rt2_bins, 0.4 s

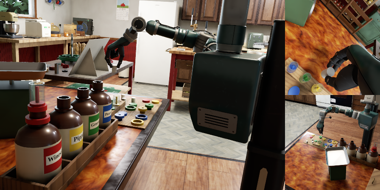R 622 -255 1011, -1 -1 -100, 89 45 -1, 16, tips 15 31 125, 24 63 125, 7 62 125, -10 42 58, -22 41 52. Base. Camera -111 764 1202, 47 -84 -25, -86 -50 7

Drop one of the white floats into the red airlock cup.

0 105 197 150 128 128 151 252 128 128 128 128 128 128 128 128 128 128 128 128 128 128 128 128 128 128
